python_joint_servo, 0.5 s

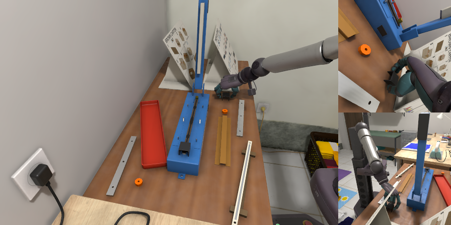R joints 91 36 32 91 9 17 -75, 337 -546 24, -7 -42 -91, 98 -22 3, 44, tips 15 17 124, 23 76 125, 7 76 125, -10 41 65, -22 39 59. Torso joints 515. Base. Camera 607 360 596, 1 -81 -59, -100 1 -4
arm.servo_j([1.585, 0.628, 0.551, 1.582, 0.165, 0.300, -1.302])
arm.gripper.move(0.044)
arm.move_thumb(0.015, 0.017, 0.124)
arm.move_index(0.023, 0.076, 0.125)
arm.move_middle(0.007, 0.076, 0.125)
arm.move_ring(-0.010, 0.041, 0.065)
arm.move_little(-0.022, 0.039, 0.059)
torso.move(0.515)
base.move(0.000, 0.000, 0.000)

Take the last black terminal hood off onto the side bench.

arm.servo_j([1.562, 0.518, 0.543, 1.582, 0.185, 0.406, -1.229])
arm.move_ring(-0.010, 0.041, 0.066)
arm.move_little(-0.021, 0.039, 0.059)
